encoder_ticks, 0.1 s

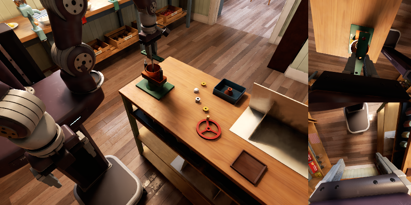R joints -38 -1 29 117 0 36 38, 286 -9 265, 0 0 -100, 0 100 0, 94. L joints 91 15 26 105 0 33 88, 57 546 223, 0 1 -100, -3 -100 -1, 26. Torso joints 861. Base. Camera 579 22 693, -48 46 -75, 75 66 -7
1613,2035,2373,3376,2049,2456,2483,94,3079,2223,2345,3240,2049,2423,3046,26,861,0,0,2048

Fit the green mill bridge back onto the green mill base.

1613,2036,2373,3376,2048,2456,2483,94,3078,2224,2345,3240,2049,2423,3049,0,861,0,0,2048
